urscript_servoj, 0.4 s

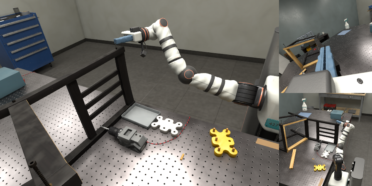R joints 127 67 54 31 -91 -30, 242 -703 361, 90 -42 5, -41 -90 -15, 3. Torso joints 489. Camera 876 -182 627, -68 -47 -56, -51 86 -10
servoj([2.2236, 1.1679, 0.9423, 0.5492, -1.5819, -0.5251])
rq_move(248)
set_torso([0.489])

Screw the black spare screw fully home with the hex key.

servoj([2.4709, 1.0482, 0.7357, 0.2618, -1.5849, -0.6375])
rq_move(255)
